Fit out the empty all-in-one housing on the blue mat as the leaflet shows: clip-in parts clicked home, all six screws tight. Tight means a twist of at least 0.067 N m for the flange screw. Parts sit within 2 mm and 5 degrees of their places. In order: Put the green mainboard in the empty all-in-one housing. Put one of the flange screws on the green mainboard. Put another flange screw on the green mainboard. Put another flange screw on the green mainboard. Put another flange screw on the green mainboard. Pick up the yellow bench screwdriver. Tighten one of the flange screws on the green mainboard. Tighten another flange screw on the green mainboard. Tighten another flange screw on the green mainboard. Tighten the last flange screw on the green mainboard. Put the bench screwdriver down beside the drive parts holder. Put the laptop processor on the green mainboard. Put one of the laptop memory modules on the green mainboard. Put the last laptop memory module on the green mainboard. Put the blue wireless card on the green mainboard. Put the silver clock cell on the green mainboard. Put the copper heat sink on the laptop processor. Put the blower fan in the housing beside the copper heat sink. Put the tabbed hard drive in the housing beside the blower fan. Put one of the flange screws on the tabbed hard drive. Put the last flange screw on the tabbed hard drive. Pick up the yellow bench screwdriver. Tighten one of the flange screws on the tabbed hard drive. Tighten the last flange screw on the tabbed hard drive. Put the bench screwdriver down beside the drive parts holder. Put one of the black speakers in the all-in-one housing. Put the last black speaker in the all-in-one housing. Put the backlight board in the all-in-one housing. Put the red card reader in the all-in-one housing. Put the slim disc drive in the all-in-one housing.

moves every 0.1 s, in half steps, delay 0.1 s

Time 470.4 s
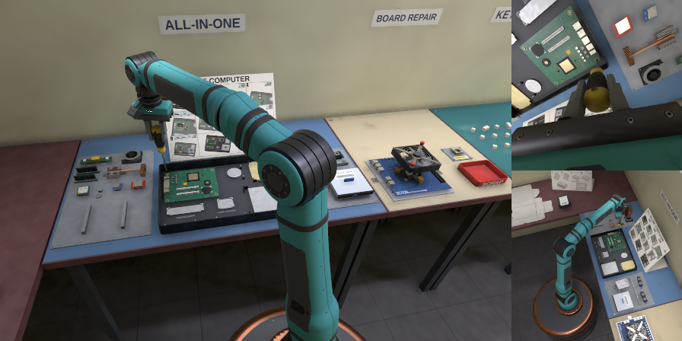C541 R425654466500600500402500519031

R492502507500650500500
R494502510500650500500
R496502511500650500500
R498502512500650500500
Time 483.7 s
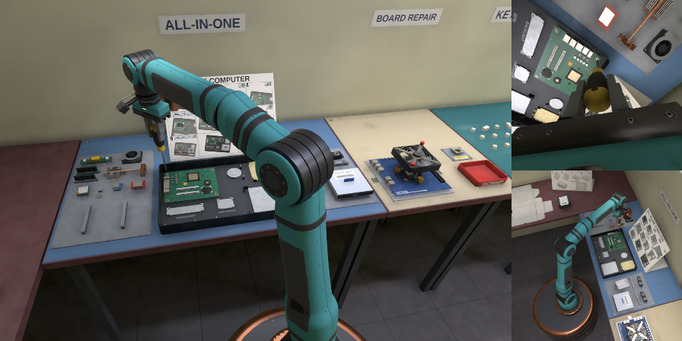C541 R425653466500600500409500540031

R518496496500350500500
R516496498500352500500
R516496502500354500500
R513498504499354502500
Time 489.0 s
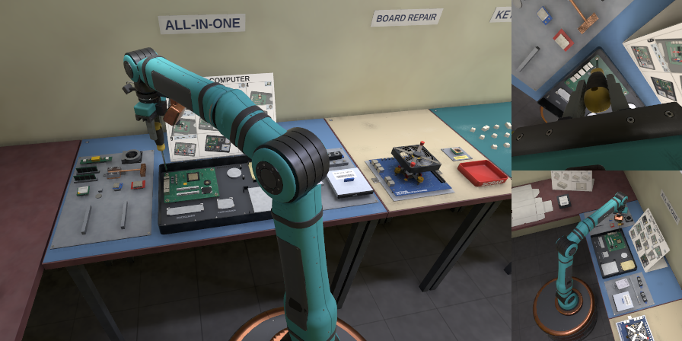C541 R423653469500600499516501599031

R504496484500350502500
R507496485501350502500
R511496485501348503500
R514496488502348501500
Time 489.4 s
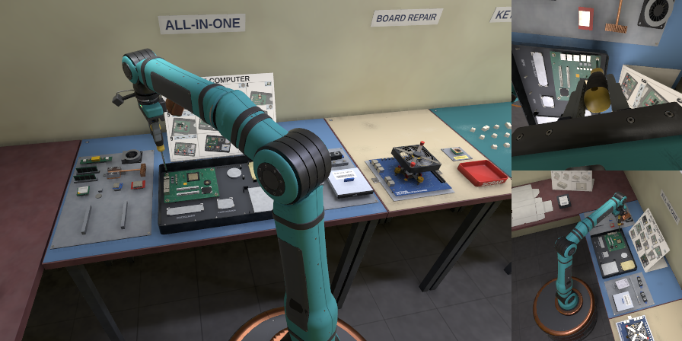C541 R423653467500600499440501580031

R516496491500348500500
R517496493500348500500
R516496497500350500500
R516496498500352502500
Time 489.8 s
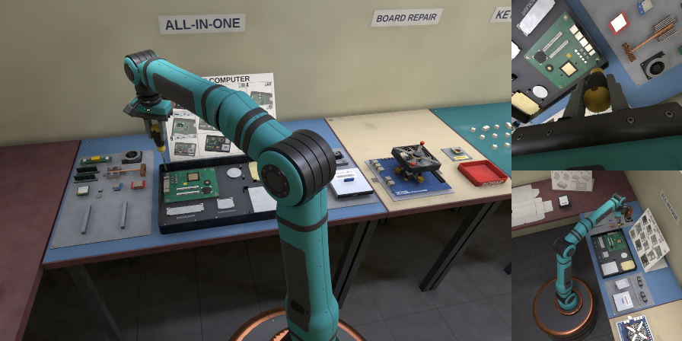C541 R425653465500600500401500511031

R516496502500354502500
R515498505500354500500
R512498507500356500500
R511498509500356500500
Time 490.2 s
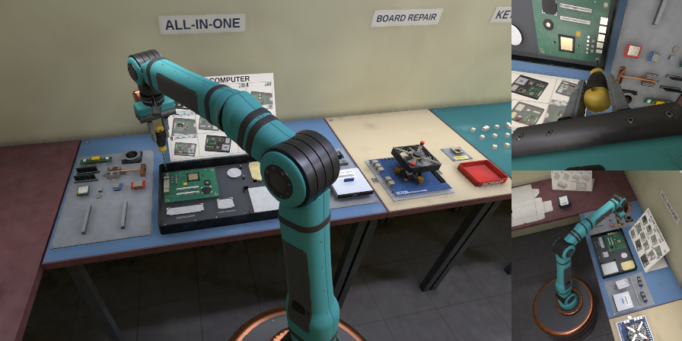C541 R428653466500600500423500436031

R509496511500354500500
R507496512500352500500
R504496513500350500500
R501498512498348500500
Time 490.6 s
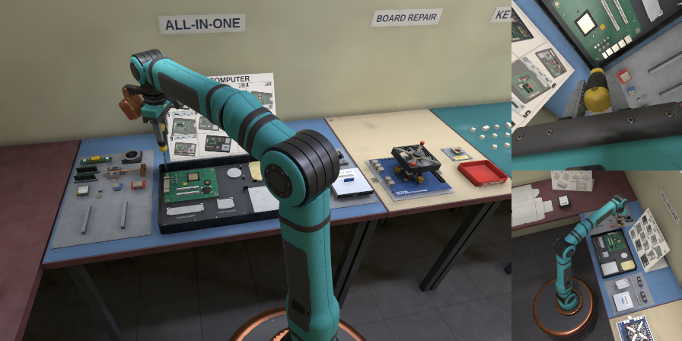C541 R429653467500600500492500400031

R499496512498348500500
R494496511500348500500
R492496509499356502500
R495504506500394500500
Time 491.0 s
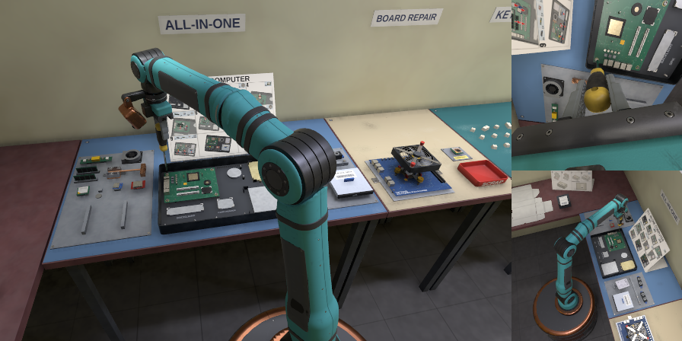C541 R428653470500600500568500426031

R498510501500446500500
R505510497500520500500
R509504492500582500500
R510500489500624500500
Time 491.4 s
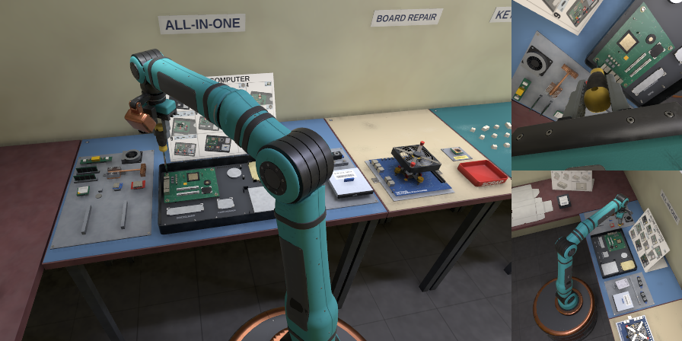C541 R427654470500600500591500459031

R511500487500644500500
R508500485499650499500
R505500484500650500500
R503500484500650500500
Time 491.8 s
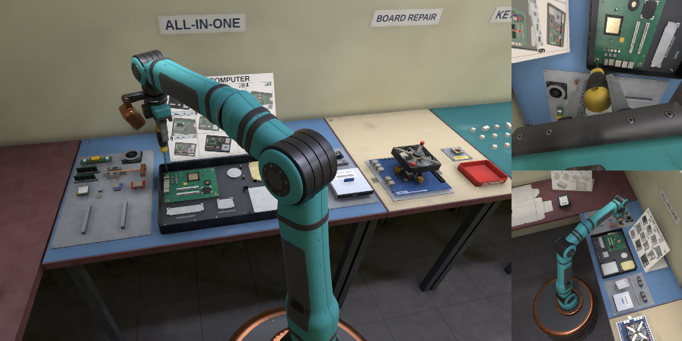C541 R429654469500600500543500410031

R500500484500650500500
R497500484500648500500
R494500485500648500500
R491500486500648500500
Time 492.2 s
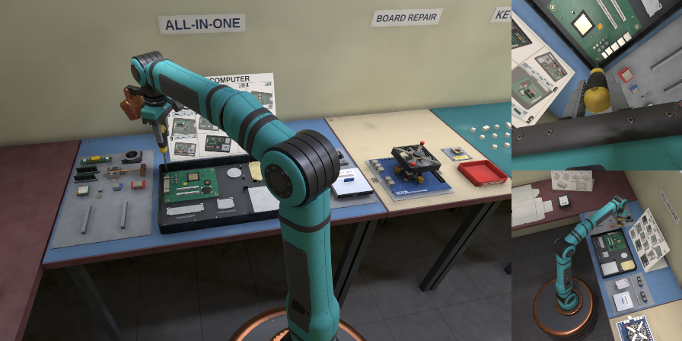C541 R429654467500600500465500406031

R491500489500648500500
R489500491500648500500
R488500496500648500500
R487500499500648500500
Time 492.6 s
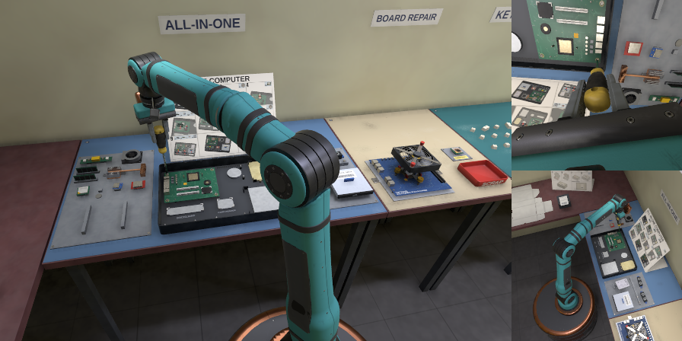C541 R427654465500600500409500459031

R487500501500650500500
R488502504500652500500
R491502506500654500500
R492500507500656500500
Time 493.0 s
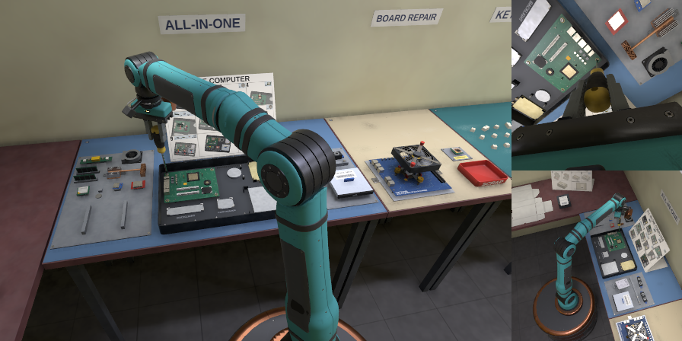C541 R425654466500600500407500537031

R495500511500656500500
R497500511500656500500
R501500513500654500500
R503500514500654500500
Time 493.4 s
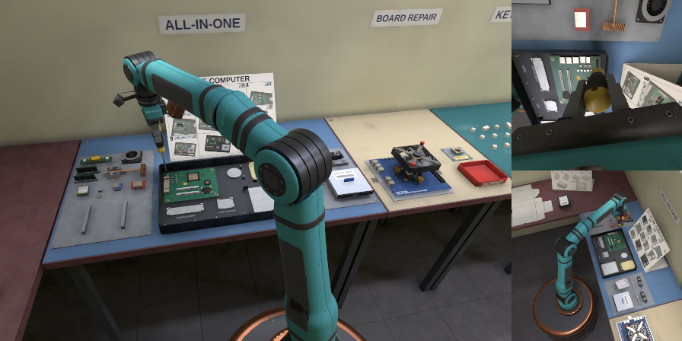C541 R423654467500600500465500594031

R504496511500632500500
R504488506500586498500
R502484500500520500500
R502484493500448500500
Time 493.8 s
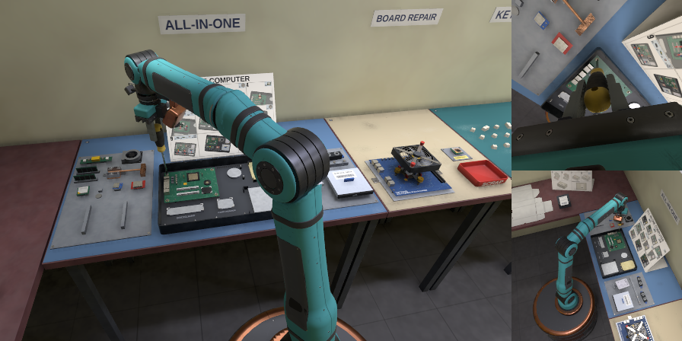C541 R424654469500600500536500593031

R499490487500396500500
R499496485500366500500
R501498484500354500500
R506496484500350500500
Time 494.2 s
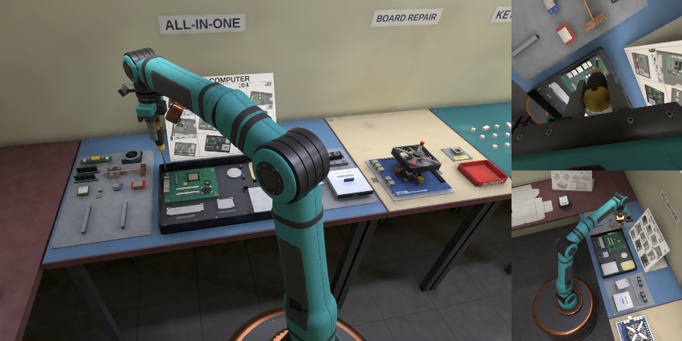C541 R423653468500600500498500600031

R507496485500348502500
R510496487499348502500
R514498488502348501500
R516496491501348501500
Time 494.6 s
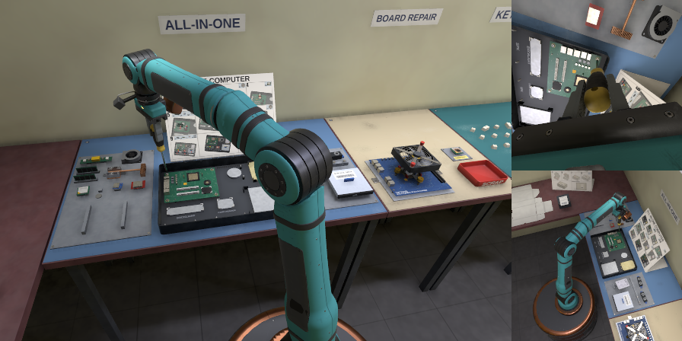C541 R424653466500600499425501566031

R517496493501348502500
R516496497500350500500
R516496498500352500500
R516496502500354500500
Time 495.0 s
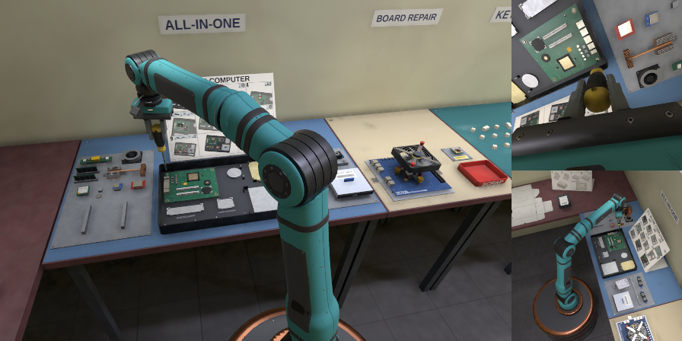C541 R426653465500600500400500490031

R515496505500356500500
R512496507499356502500
R511498509499354502500
R509498511500354500500
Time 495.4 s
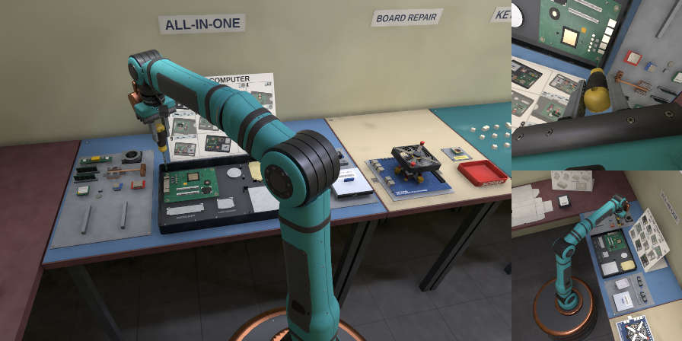C541 R428653466500600500437500422031

R507496512500352500500
R503496512500350500500
R501496512500348500500
R499496512500348500500
